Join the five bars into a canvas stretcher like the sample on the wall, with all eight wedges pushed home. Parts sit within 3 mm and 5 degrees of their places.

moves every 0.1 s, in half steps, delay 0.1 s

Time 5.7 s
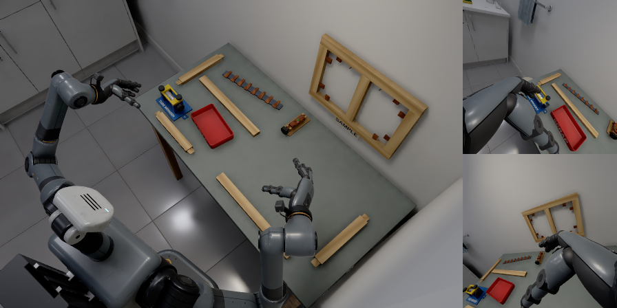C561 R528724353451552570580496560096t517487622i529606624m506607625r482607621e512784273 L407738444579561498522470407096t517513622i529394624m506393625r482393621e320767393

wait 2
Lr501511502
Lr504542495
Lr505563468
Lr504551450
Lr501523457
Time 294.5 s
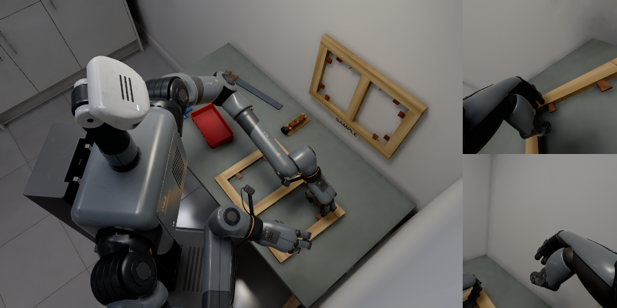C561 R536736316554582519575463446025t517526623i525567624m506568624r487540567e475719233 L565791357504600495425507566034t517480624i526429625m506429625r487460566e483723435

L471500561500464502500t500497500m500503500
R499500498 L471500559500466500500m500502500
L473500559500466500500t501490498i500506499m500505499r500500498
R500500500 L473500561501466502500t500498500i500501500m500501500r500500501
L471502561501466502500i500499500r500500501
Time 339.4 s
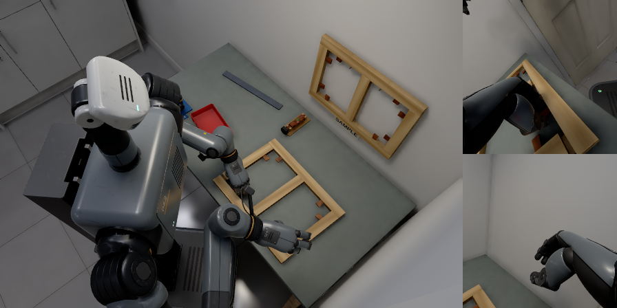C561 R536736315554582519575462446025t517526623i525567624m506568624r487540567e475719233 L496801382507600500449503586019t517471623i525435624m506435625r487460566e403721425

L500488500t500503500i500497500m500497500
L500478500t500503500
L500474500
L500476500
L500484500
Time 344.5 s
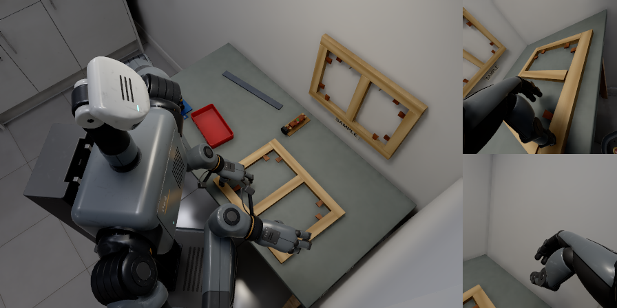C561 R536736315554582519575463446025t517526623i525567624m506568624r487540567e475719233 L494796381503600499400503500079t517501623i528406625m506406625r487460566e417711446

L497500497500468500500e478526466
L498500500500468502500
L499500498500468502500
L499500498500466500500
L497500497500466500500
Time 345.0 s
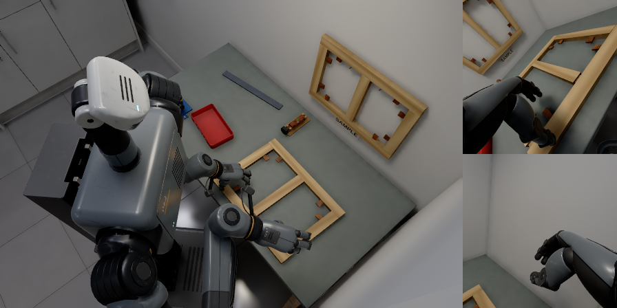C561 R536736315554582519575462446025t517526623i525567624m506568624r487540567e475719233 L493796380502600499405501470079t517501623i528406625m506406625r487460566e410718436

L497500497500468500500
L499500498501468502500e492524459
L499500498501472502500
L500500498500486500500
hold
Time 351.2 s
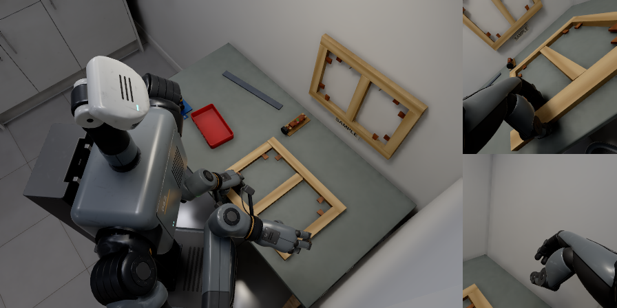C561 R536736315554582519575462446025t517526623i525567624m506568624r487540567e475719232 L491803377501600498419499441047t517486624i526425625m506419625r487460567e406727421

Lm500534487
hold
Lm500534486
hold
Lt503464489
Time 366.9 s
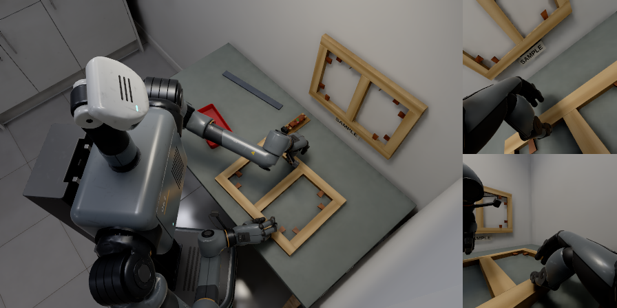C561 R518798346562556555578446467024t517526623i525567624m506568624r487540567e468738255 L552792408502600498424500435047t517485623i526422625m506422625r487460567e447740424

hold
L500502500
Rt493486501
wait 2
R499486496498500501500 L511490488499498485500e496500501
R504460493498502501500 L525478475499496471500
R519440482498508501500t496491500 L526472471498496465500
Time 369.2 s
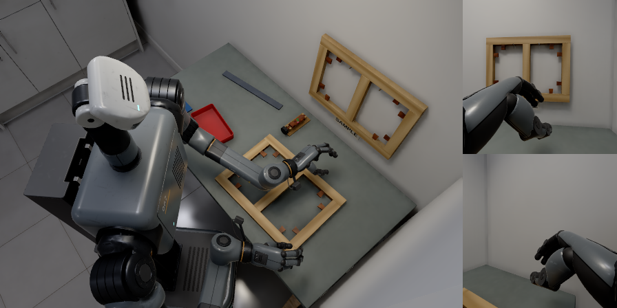C561 R536771314577557527560446441025t517526623i525567624m506568624r487540567e465728235 L575769387583556497462552423047t517485623i526422625m506422625r487460567e449745412

L500500500
hold
hold
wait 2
L498500501
hold
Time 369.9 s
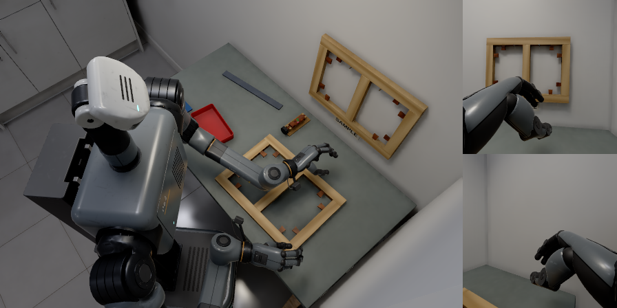C561 R536771314577557527560446441025t517526623i525567624m506568624r487540567e465728235 L575769387583555497462552423047t517485623i526422625m506422625r487460567e449745413

hold
hold
hold
hold
hold
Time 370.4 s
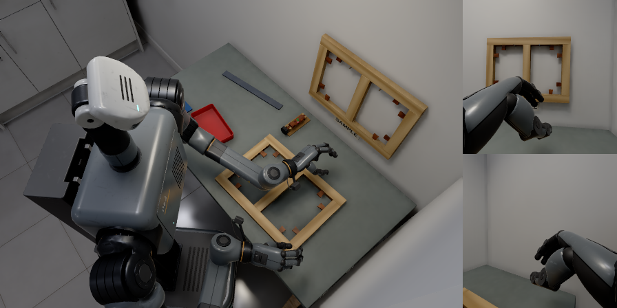C561 R536771314577557527560446441025t517526623i525567624m506568624r487540567e465728235 L575769387583555497462552423047t517485624i526422625m506422625r487460567e449745413

hold
hold
hold
hold
hold
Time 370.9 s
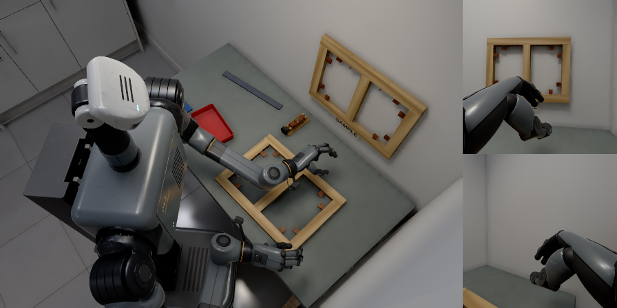C561 R536771314577557527560446441025t517526623i525567624m506568624r487540567e465728235 L575769387583555497462552423047t517485624i526422625m506422625r487460567e449745413

done
